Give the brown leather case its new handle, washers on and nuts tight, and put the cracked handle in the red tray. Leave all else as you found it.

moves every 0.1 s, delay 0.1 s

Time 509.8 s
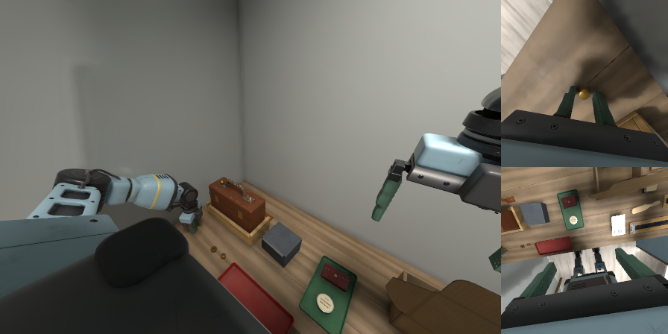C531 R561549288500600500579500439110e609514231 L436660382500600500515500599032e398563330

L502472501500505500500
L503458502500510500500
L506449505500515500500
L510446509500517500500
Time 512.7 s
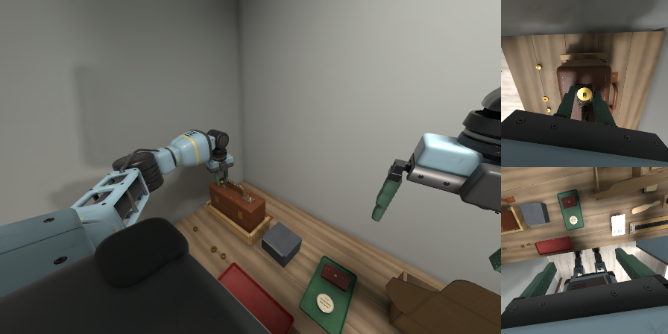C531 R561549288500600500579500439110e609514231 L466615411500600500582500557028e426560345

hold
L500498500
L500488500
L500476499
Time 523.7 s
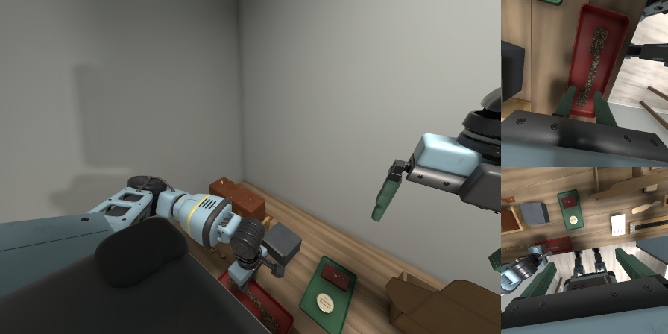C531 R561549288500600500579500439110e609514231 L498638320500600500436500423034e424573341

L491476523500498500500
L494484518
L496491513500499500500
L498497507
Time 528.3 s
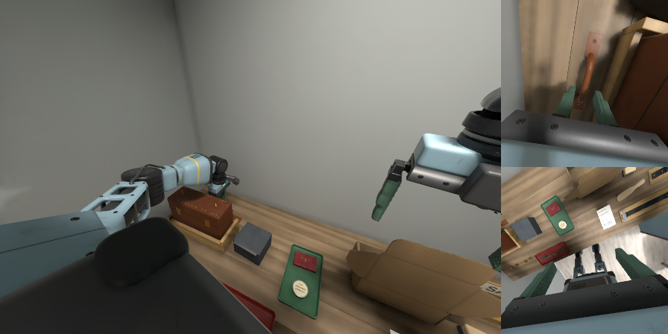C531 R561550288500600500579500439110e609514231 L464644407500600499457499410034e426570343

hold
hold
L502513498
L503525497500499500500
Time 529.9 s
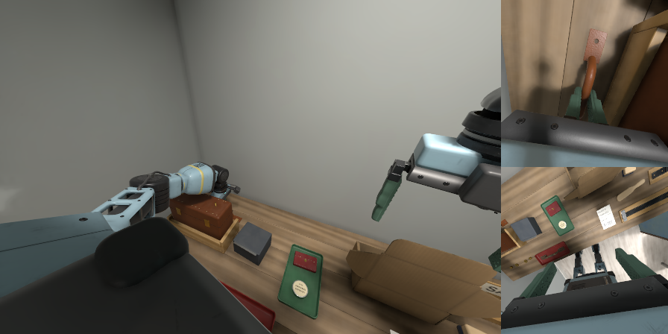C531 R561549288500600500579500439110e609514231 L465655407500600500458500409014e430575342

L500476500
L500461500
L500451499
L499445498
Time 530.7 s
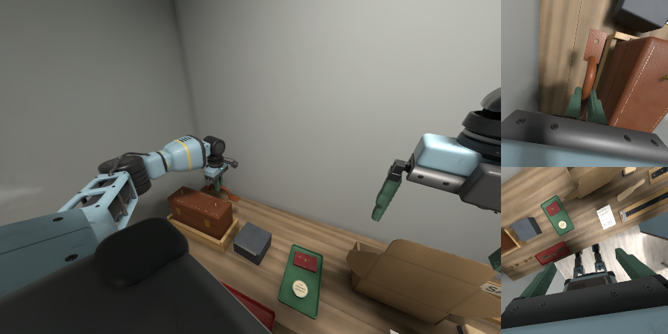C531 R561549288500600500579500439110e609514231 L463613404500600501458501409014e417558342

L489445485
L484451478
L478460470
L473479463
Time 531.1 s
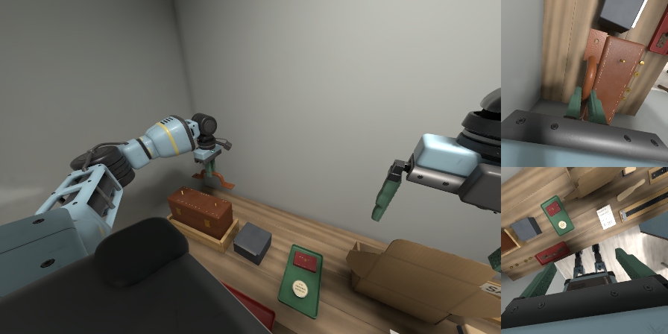C531 R561550288500600500579500439110e609514231 L456592395500600501458501409014e406552337

L470498459
L474514464
L480521472
L486520481
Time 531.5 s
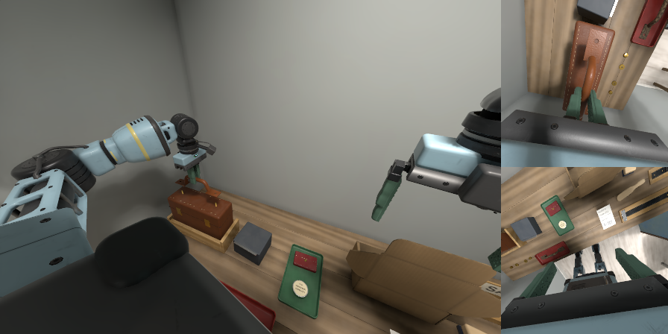C531 R561550288500600500579500439110e610514231 L446594381500600501458501409014e394551328

L492515489
L497508495
hold
L500500500
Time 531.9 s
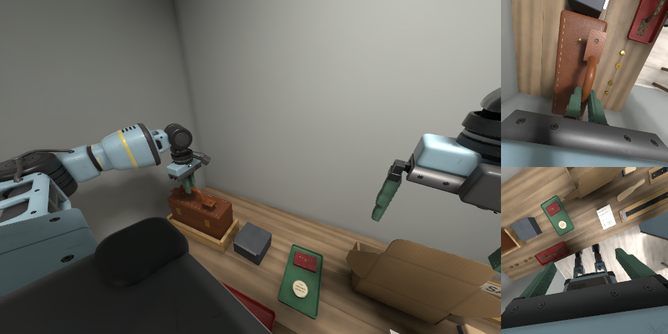C531 R561550288500600500579500439110e609514231 L443600376500600500458500409014e388550322

hold
L500500501
L502499506
L505499512
L506502515
L506505514
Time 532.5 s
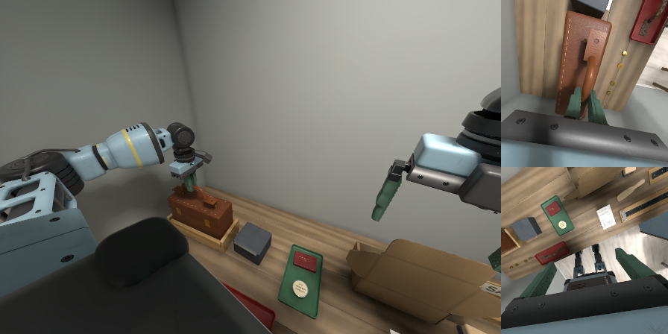C531 R561549288500600500579500439110e609514231 L444600380500600500458500409014e390550324

L503508509
L501509503
hold
hold
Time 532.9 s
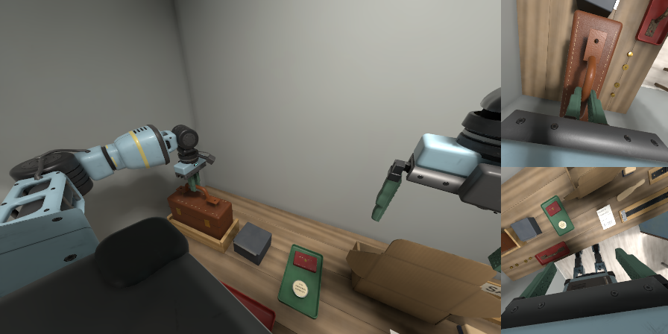C531 R561550288500600500579500439110e609514231 L445603383500600500458500409014e393552327

L500500500
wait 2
L501501500500499500500
L501503500
L500504501
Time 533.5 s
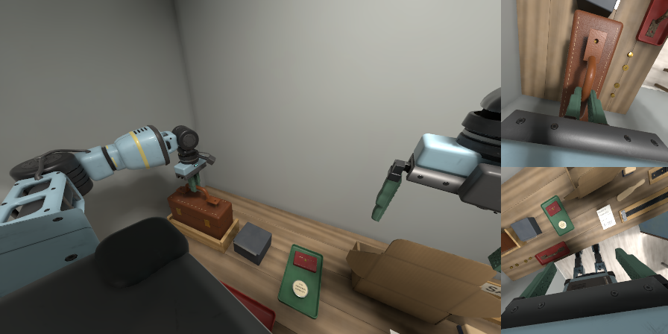C531 R561550288500600500579500439110e609514231 L445603383500600500458500409014e393552327

L500505501
L500505500
L500505499
L500505499
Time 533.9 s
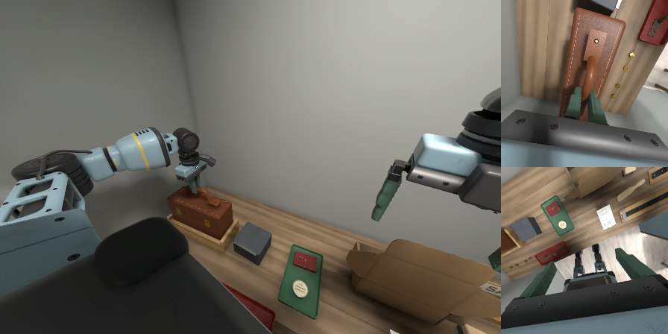C531 R561550288500600500579500439110e609514231 L445606383500600500458500409014e393552327

L500506500
L500506500
L500505500
L500505500
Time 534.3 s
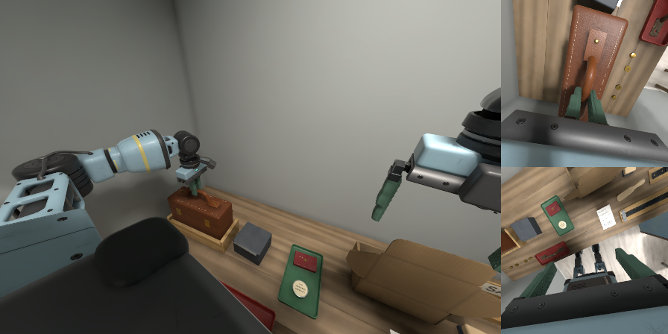C531 R561550288500600500579500439110e609514231 L445608383500600500458500409013e393552327

L500505500
L500503500
hold
hold
L500501500500500500519
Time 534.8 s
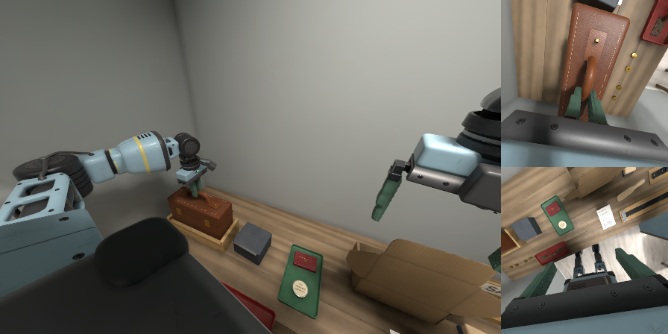C531 R561550288500600500579500439110e609514231 L445609383500600500458500409014e393553327

hold
hold
hold
L500493500
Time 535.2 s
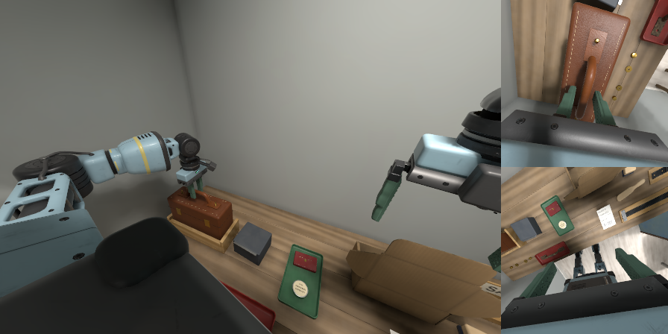C531 R561550288500600500579500439110e609514231 L445610383500600500458500409033e393553327

L500480500
L499473493500494500500
L496475481500485500500
L492488467500476500500
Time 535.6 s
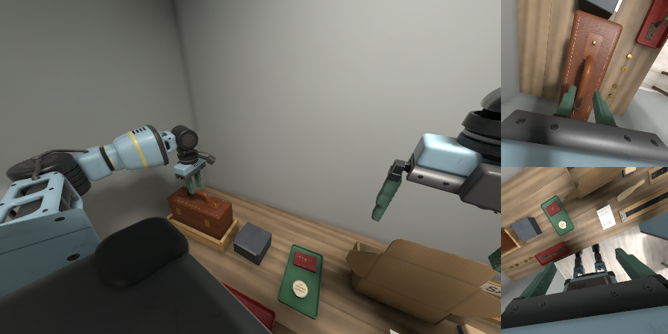C531 R561549288500600500579500439110e609514231 L445601381500600500464500407033e392552326

L489506452499470500500
L488524446499467500500e471492465
L488536448500465500500
L489544454500465499500
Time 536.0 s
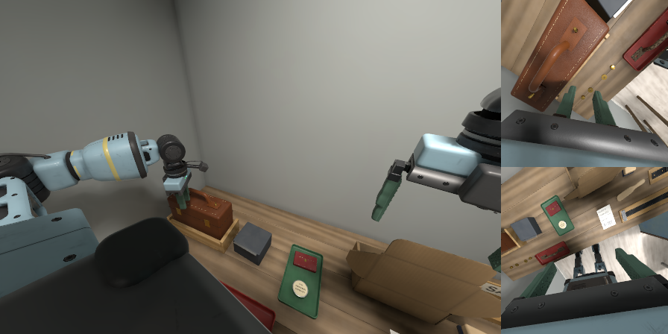C531 R561550288500600500579500439110e609514231 L440606361499600501509501400033e382547314

L490550460499465499500
L492555466499465500500
L494557473499465500500
L496556480499467500500
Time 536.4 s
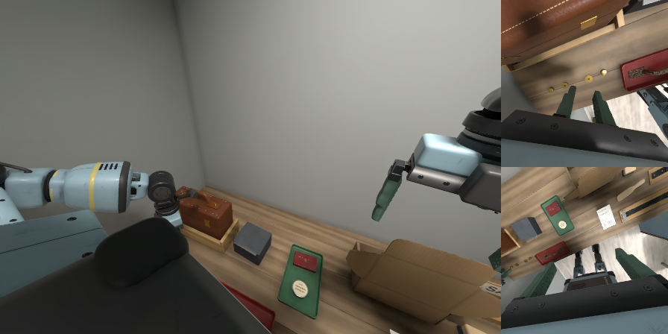C531 R561549288500600500579500439110e609514231 L436632343500600500564500423033e377545307

L497551488500471500500
L498542493500476500500
L499529497500483500500
L499517499500490500500
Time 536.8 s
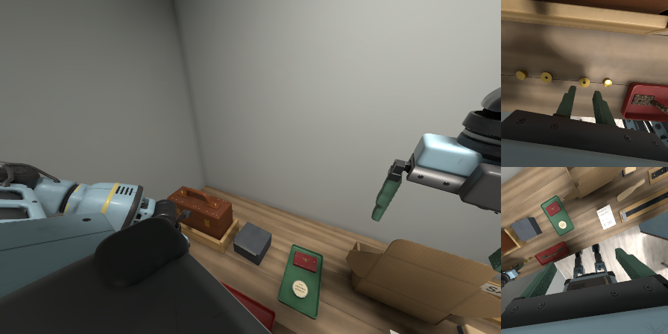C531 R561549288500600500579500439110e609514231 L436649339500600500586500448033e380548312

hold
L500501500
hold
hold
L500508500500500500504
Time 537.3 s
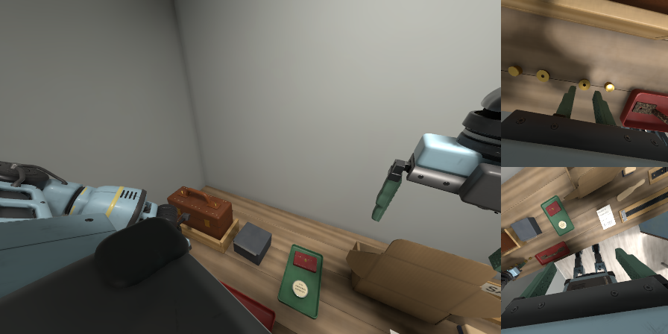C531 R561549288500600500579500439110e609514231 L435652339500600500588500453033e381549314

L500517500
L501520500
L500518500
L500514499
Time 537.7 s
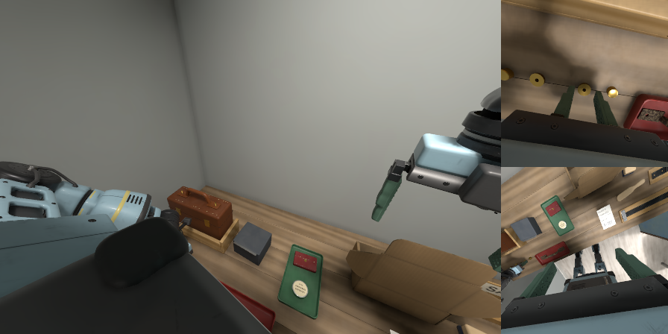C531 R561549288500600500579500439110e609514231 L436660339500600500588500453037e384553317

L500510499
L500505500
hold
hold
L500501501500500500464
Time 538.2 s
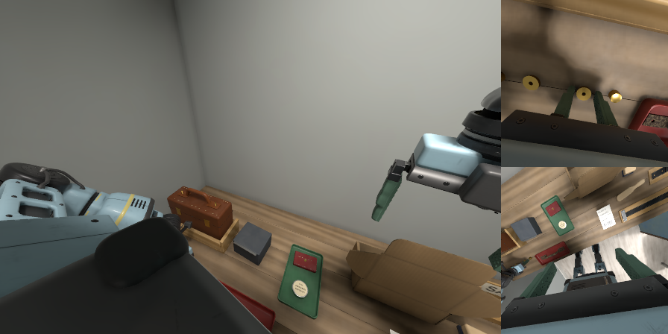C531 R561549288500600500579500439110e609514231 L436663339500600500588500453036e385554318

hold
hold
hold
L501495500500499499500
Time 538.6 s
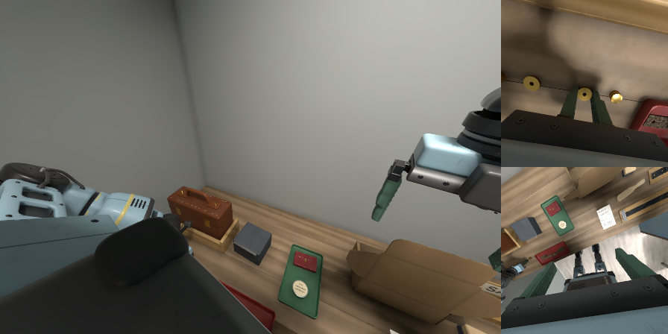C531 R561549288500600500579500439110e609514231 L436663340500600500588500453025e385554318

L501484500500496499500
L502469504500489500500
L506456508500482500500e488489484
L510449513500477500500e490494485
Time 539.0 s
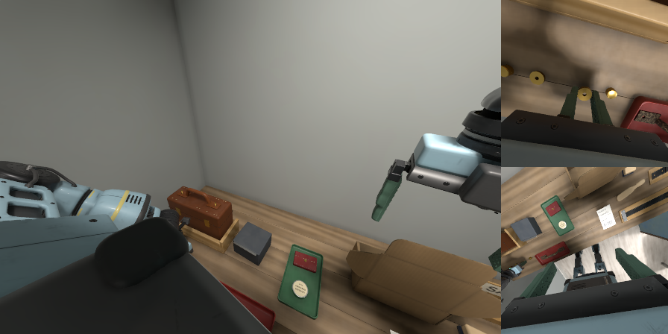C531 R561549288500600500579500439110e609514231 L436653340500600500593500464025e381549313

L514447517500474500500
L516448521499474500500
L518448524499474500500
L519450526499473500500
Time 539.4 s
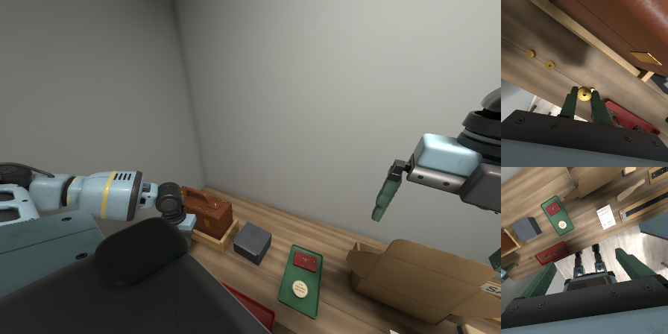C531 R561549288500600500579500439110e609514231 L441633347500600500600500496025e379548311

L521453527500474501500
L523455529500474501500
L524457531500474500500
L525463533500475500500
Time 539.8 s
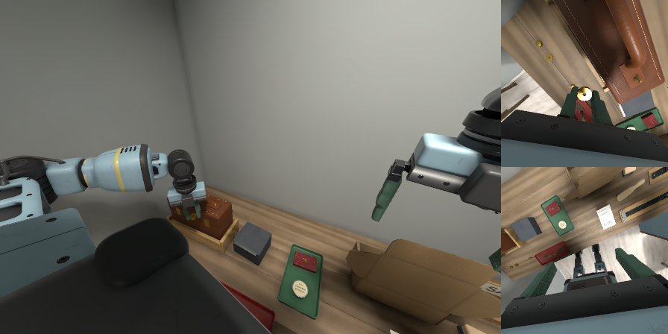C531 R561549288500600500579500439110e609514231 L450611358500600500593500536025e385550318

L525472533500477500500
L522488529500480500500
L517508522501483500500
L510520513501487500500
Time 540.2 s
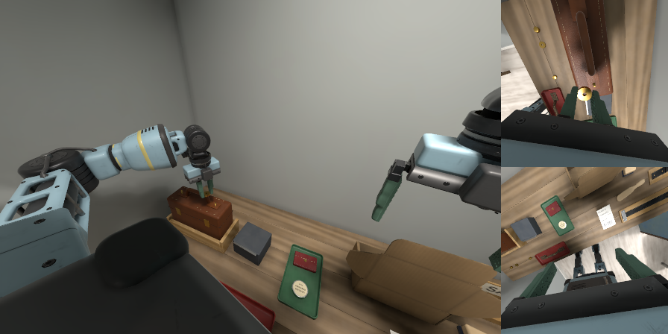C531 R561549288500600500579500439110e609514231 L461600373500600499573500568025e398552331

L504520506501491500500
L500514502500494500500
L500506500
hold
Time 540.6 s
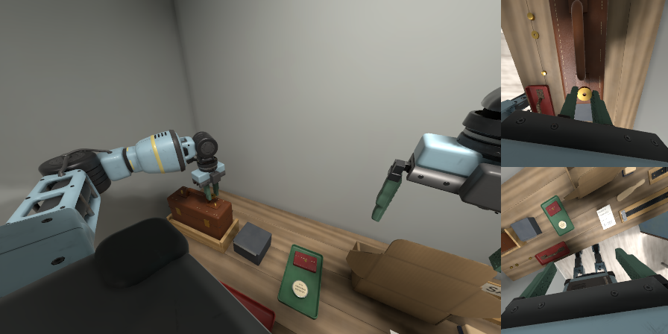C531 R561549288500600500579500439110e609514231 L463607376500600500564500577025e399553332

hold
L504502496
L508505493
L507508494e501498501
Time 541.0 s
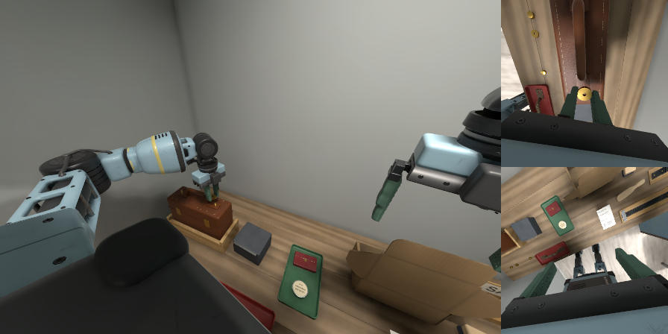C531 R561549288500600500579500439110e609514231 L464607375500600500564500577025e400554332

L503509498
L500505500
hold
hold
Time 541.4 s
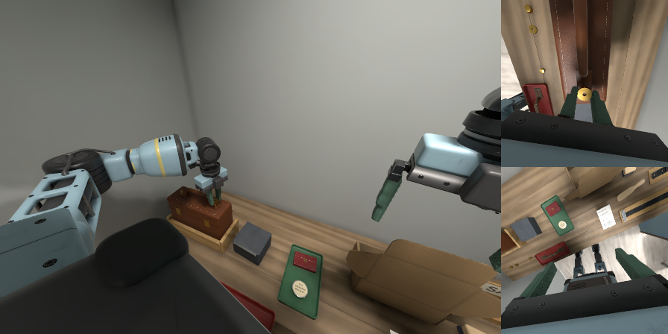C531 R561549288500600500579500439110e609514231 L465610374500600500564500577025e400553333

L500500500
hold
L500502500
L499503501
L499504501
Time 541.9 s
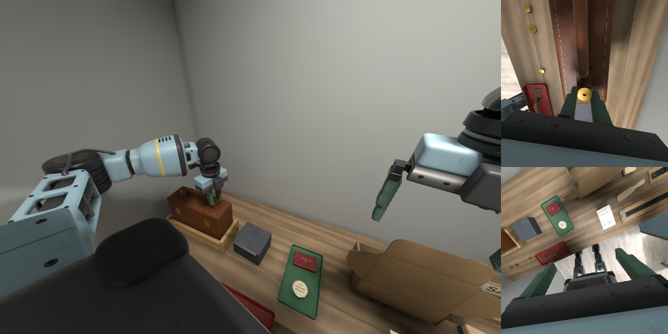C531 R561549288500600500579500439110e609514231 L465611374500600500564500577025e400553333

L500505500
L500505499
L500505500
L500505500
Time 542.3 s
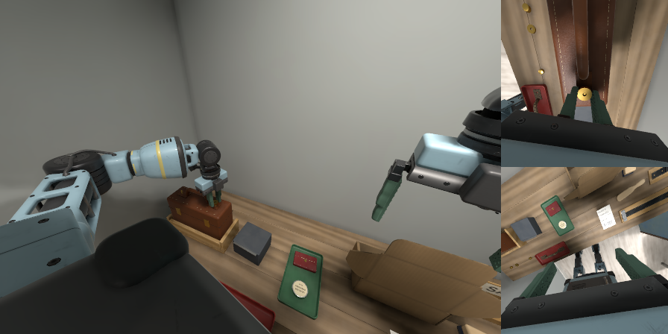C531 R561549288500600500579500439110e609514231 L465613374500600500564500577025e400554333

L500505500
L500505500
L500505500
hold
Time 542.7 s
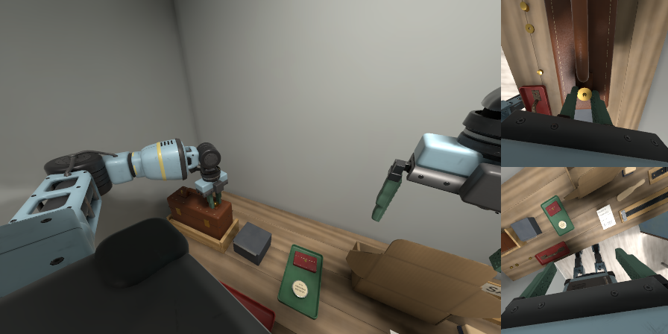C531 R561549288500600500579500439110e609514231 L465615374500600500564500577025e400554333

hold
L500501500500500500510
L500501500500500500507
hold
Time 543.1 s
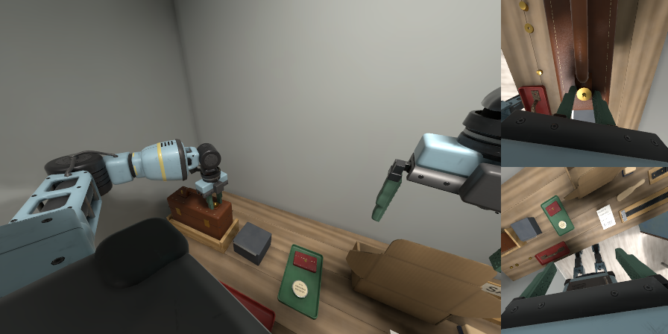C531 R561549288500600500579500439110e609514231 L465616374500600500564500577035e400554333

hold
L500499500
L500489500500499500500
L499478498
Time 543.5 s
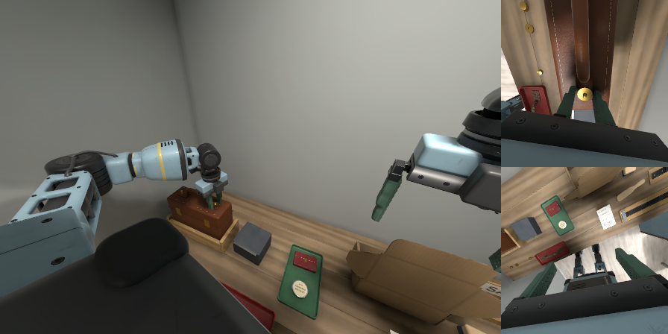C531 R561549288500600500579500439110e609514231 L465615374500600500564500577032e400554333

L495476489500497500500
L490481477500496500500
L484497464500494500500
L480513455500493500500
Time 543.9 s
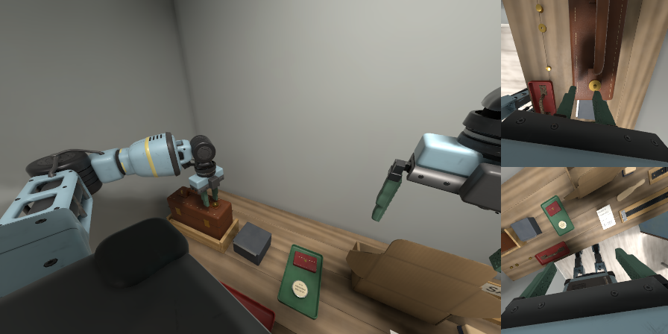C531 R561549288500600500579500439110e609514231 L461607364500600500559500581032e393552327

L479526453500492500500
L480533456499492500500
L483540462499492500500
L485545467500492500500
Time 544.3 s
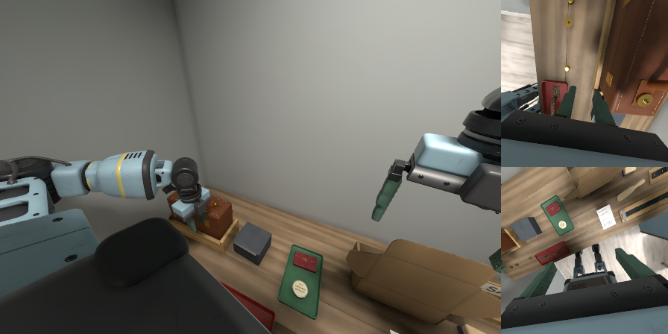C531 R561549288500600500579500439110e609514231 L453621346500600500549500587032e383550317

L487549472500493500500
L490551478499493500500
L493547485499493500500
L496540491500494500500
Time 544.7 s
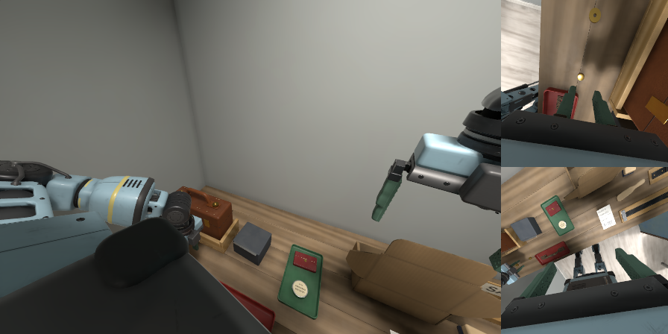C531 R561549288500600500579500439110e609514231 L448643336500600500539500592032e383551317

L498530496500496500500
L499520498500498499500
L499509500
L500502500
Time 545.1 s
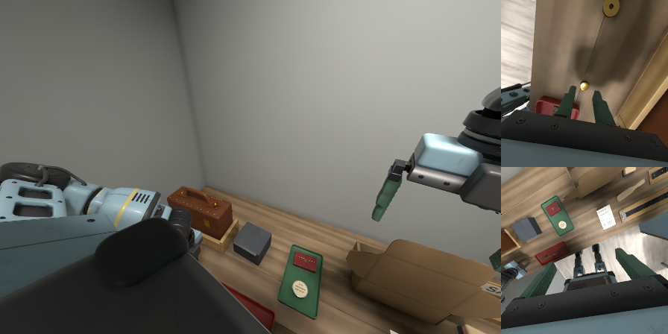C531 R561549288500600500579500439110e609514231 L448652335500600500535500594032e386554319

hold
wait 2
L501509500
L502517500
L501520501500500501500
